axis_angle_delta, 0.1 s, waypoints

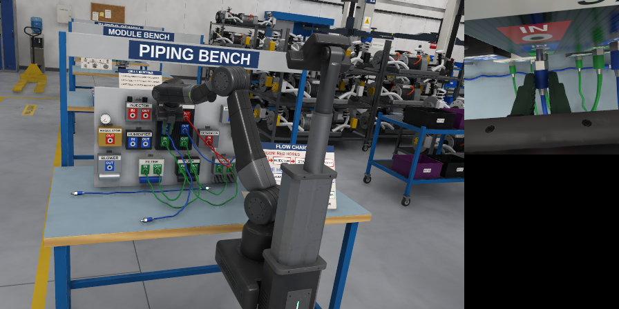R 672 223 292, 39 -1 -92, 0 -100 0, 15. Base. Camera -1045 587 753, 89 -35 -30, -34 -94 11

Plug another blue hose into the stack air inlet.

position: 0.0 0.0 -0.3; rotation: 0.21 0.97 0.14 0.8; gripper: 0.0
base: 0.0 0.0 0.0
